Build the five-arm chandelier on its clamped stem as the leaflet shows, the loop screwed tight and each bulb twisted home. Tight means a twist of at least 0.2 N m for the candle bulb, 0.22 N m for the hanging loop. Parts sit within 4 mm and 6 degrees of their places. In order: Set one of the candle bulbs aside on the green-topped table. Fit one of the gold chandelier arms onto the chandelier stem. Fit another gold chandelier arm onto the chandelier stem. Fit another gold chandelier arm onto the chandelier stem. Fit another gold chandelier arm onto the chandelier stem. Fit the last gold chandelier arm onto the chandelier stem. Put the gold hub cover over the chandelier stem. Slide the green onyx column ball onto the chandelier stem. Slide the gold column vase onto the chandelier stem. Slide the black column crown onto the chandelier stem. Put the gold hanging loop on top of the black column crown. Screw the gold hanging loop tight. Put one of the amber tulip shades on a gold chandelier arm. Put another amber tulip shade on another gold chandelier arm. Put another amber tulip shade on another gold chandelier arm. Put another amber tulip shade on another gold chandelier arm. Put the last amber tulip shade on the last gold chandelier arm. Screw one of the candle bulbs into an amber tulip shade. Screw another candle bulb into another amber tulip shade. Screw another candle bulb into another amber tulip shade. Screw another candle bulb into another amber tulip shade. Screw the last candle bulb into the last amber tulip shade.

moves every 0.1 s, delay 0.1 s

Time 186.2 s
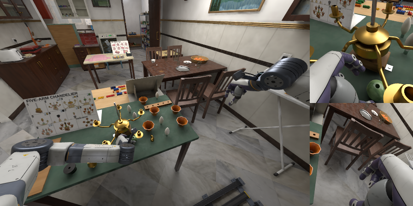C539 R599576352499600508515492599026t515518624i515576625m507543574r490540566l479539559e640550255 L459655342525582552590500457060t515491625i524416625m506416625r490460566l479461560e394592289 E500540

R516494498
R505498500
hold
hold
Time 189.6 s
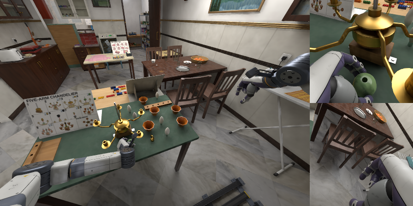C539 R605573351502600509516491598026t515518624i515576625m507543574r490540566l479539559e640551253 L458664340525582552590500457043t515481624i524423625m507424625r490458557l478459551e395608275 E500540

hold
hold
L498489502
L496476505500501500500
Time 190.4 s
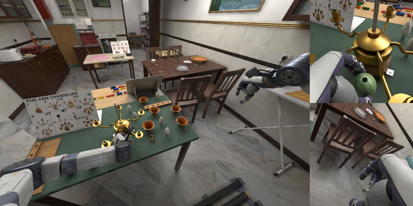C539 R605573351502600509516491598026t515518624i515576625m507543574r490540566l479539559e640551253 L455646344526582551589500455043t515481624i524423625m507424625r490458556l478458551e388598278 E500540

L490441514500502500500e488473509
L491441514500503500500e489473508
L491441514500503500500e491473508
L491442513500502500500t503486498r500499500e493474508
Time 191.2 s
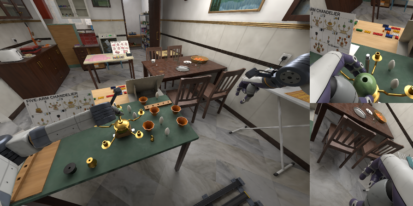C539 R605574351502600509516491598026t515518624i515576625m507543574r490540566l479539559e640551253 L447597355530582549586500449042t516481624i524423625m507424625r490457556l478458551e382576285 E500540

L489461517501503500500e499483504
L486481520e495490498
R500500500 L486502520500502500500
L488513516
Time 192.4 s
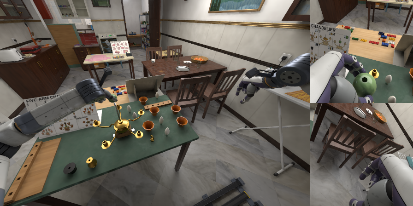C539 R605574351502600509516491598026t515518624i515576625m507543574r490540566l479539559e640551253 L440587366532582548584500445042t515481624i523423625m506424625r490457556l478458551e380572284 E500540

L500499500
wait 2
L500501500499500500500
L500503500498500499500
L500505500497500498500
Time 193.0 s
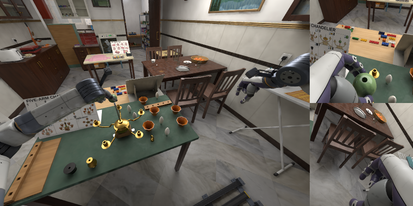C539 R605574351502600509516491598026t515518624i515576625m507543574r490540566l479539559e640551253 L440588366532582547584499445042t515481624i523423625m506424625r490457556l478458551e380572284 E500540

L500506500497500498500
L500506500498500499500
L500506500
L500505500
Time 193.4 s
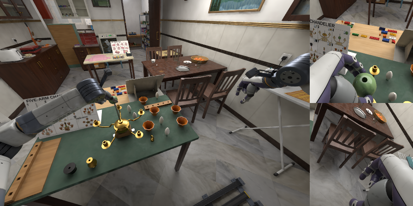C539 R605574351502600509516491598026t515518624i515576625m507543574r490540566l479539559e640551253 L440590366534583544584495445042t515481624i523423625m506424625r490457556l478458551e380573284 E500540

L500503500
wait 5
L500499499
hold
hold
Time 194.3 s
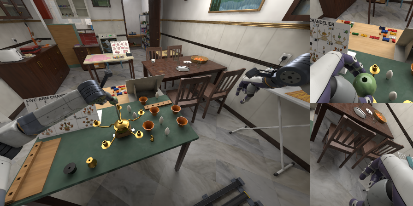C539 R605574351502600509516491598026t515518624i515576625m507543574r490540566l479539559e640551253 L440591366533583544584495445042t515481624i523423625m506424625r490457556l478458551e380574284 E500540

hold
L500504500
L500511500
L499522499
L499531499
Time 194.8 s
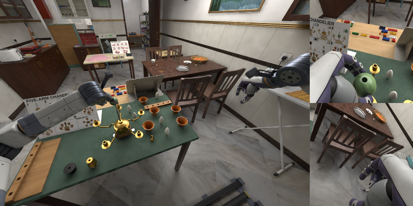C539 R605574351502600509516491598026t515518624i515576625m507543574r490540566l479539559e640551253 L440594366533583544584495445043t515481624i523423625m506424625r490457556l478458551e380576283 E500540

L499536500
L499537500e500511494
L499537500e500510494
L499537500e500511494
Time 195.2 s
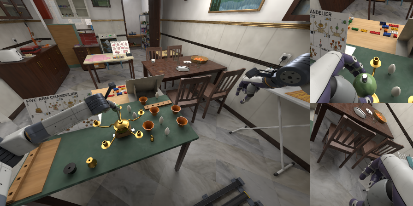C539 R605574351502600509516491598026t515518624i515576625m507543574r490540566l479539559e640551253 L440608366533583544584496445043t515481624i523424625m506424625r490457556l478458551e380580281 E500540

L499537500
L499536500
L499533500
L499527500
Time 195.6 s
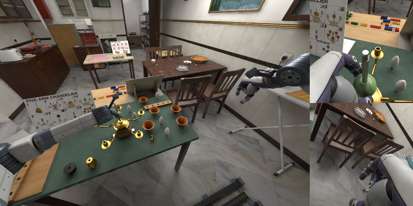C539 R605574351502600509516491598026t515518624i515576625m507543574r490540566l479539559e640551253 L440625366533583544583496445043t515482624i523424625m506424625r490457556l478458551e381586278 E500540

L499518500i500506500
L499509500t501489499i500504500m500504499
L499503500t500496500i500501500m500501500
Lt500501500i499499500m500499500
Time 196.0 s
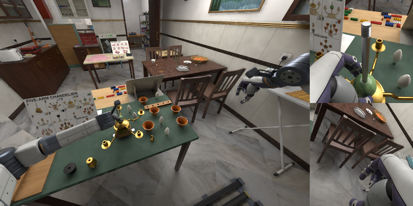C539 R605573351502600509516491598026t515518624i515576625m507543574r490540566l479539559e640551253 L440631366533583544584496445043t515482624i524424625m506424625r490457556l478458551e381588277 E500540

Lt500503500i499497500m500497500
Lt500504500i500495500m500495500
Lt500508500i500492500m500493500r500502503l500501504
Li501495500r500503504l500501503
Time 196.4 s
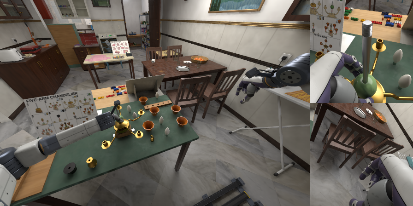C539 R605573351502600509516491598026t515518624i515576625m507543574r490540566l479539559e640551253 L440631366533583544584496445051t515486624i523420625m507420625r490457556l478458551e381589277 E500540

Lt500504500r500501505l501502505
Lr500500503l500500503
Lt500499500r500500502l500499503
Lr500500502l500500502
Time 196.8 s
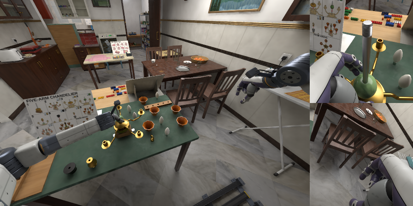C539 R605573351502600509516491598026t515518624i515576625m507543574r490540566l479539559e640551253 L440631366533583544584495445060t515491624i524416625m507416625r490459562l478460556e381588277 E500540

Lr500500502
Lr500500502
L500500499r500500502l501500501
L499497498r500500502
L496492495
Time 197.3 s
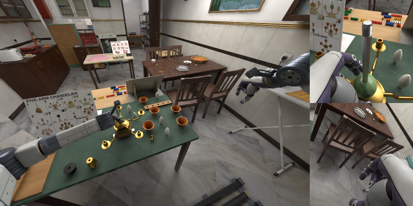C539 R605573351502600509516491598026t515518624i515576625m507543574r490540566l479539559e640551253 L440631366533583544584495445060t515491624i524416625m507416625r490459565l478460558e381588277 E500540

L492481490l500501501e489486494
L486473485499501500500t500503500i500497500m500497500
L472476484499504501500
L460487484500508501500m500497500
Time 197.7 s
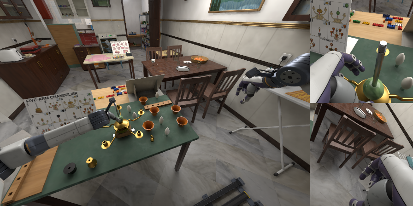C539 R605574351501600509516491598026t515518624i515576625m507543574r490540566l479539559e640551253 L433622360534584543582496443064t515493624i524414625m507414625r490459565l478461559e374581271 E500540

L452499482500511501500
L451507478500513501500
L458514470500514502500
L468520461500514502500
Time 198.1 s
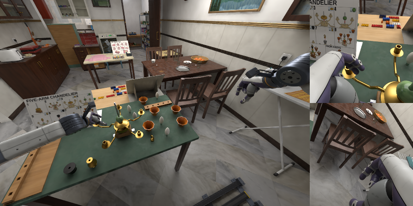C539 R605573351502600509516491598026t515518624i515576625m507543574r490540566l479539559e641551253 L414624351539584536571497430066t514493624i524413625m507413625r490459565l478461559e363568250 E500540

L477524454500514501500
L481527450500514501500
L483528449500514502500
L483527450500514502500
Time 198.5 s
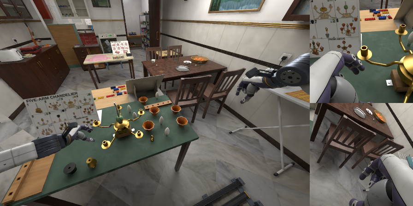C539 R605573351501600509516491598026t515518624i515576625m507543574r490540566l479539559e640551253 L405635330544586528555499417066t515493624i524413625m507413625r490459565l478461559e360554234 E500540

L485526453500513501500
L486524456500512501500
L487521462500511501500
L489517469500509501500
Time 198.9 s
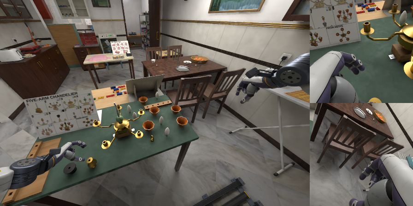C539 R605574351501600509516491598026t515518624i515576625m507543574r490540566l479539559e640551253 L400644313546586521541500409066t515493624i524413625m507413625r490459565l478461559e360548228 E500540

L494511480500506501500
hold
L500501499
L500500501499500500500
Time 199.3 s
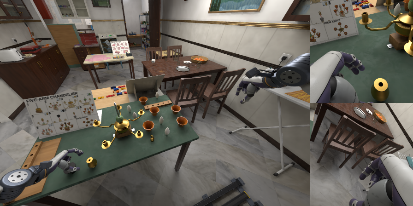C539 R605573351502600509516491598026t515518624i515576625m507543574r490540566l479539559e640551253 L398648306547587518535501406066t515493624i524413625m507413625r490459565l478461559e361547223 E500540

L500500500
hold
hold
L502502501
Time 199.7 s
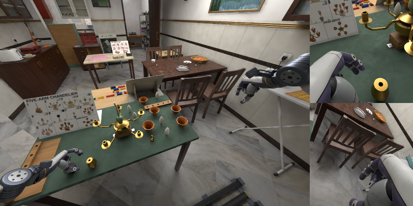C539 R605573351502600509516491598026t515518624i515576625m507543574r490540566l479539559e640551253 L398648306547587517535500406066t515493624i524413625m507413625r490459565l478461559e361547223 E500540

L504506502
L507512503
L509518503
L511522504
